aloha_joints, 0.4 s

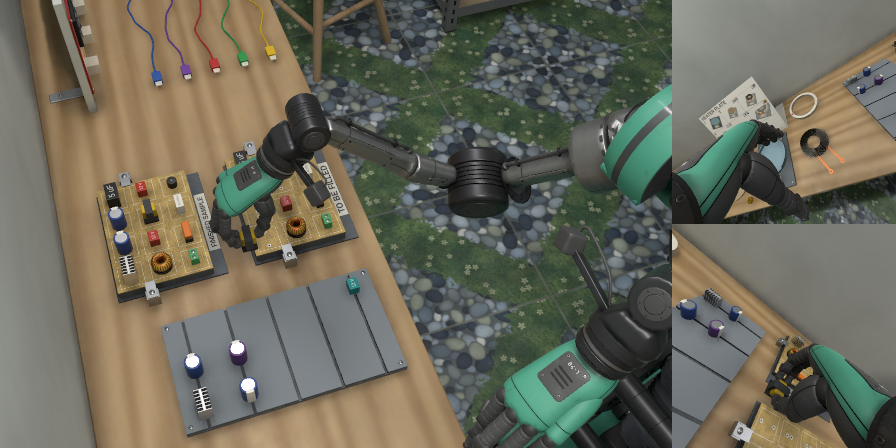R joints 48 33 13 88 26 -93 -4, 598 -475 96, 0 -1 -100, 98 -18 0, 19, tips 15 30 124, 24 64 125, 6 63 126, -10 41 57, -22 41 51. L joints 123 28 -78 107 77 -98 76, 491 9 277, 0 0 -100, -100 0 0, 96, tips 15 12 123, 21 -106 124, 4 -106 125, -13 -107 122, -28 -104 102. Torso joints 169. Base. Camera 832 210 1104, -29 -51 -81, -87 49 1
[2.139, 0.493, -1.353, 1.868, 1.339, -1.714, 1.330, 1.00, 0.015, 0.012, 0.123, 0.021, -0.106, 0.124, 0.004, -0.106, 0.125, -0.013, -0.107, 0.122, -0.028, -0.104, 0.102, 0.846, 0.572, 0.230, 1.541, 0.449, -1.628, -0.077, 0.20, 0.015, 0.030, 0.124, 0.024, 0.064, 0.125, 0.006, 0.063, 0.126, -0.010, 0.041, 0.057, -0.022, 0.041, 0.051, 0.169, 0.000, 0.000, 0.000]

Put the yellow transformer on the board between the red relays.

[2.139, 0.493, -1.354, 1.868, 1.339, -1.714, 1.330, 1.00, 0.015, 0.012, 0.123, 0.021, -0.106, 0.124, 0.004, -0.106, 0.125, -0.013, -0.107, 0.122, -0.028, -0.104, 0.102, 0.674, 0.658, 0.492, 1.593, 0.565, -1.669, -0.243, 0.05, 0.016, 0.045, 0.120, 0.023, 0.057, 0.124, 0.006, 0.053, 0.122, -0.010, 0.042, 0.056, -0.021, 0.041, 0.052, 0.170, 0.000, 0.000, 0.000]
